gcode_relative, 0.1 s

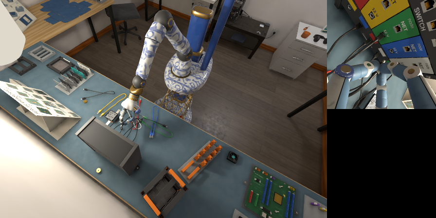R 673 -111 163, 75 -4 -66, 28 -89 36, 3, tips 0 -12 145, 3 2 142, -11 6 145. Base. Camera 937 221 953, -49 -18 -85, -45 89 7

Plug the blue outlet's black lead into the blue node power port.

G91 G1 X10.1 Y-3.4 Z-6.0 A0.0 B-0.2 C-0.9 S0.0
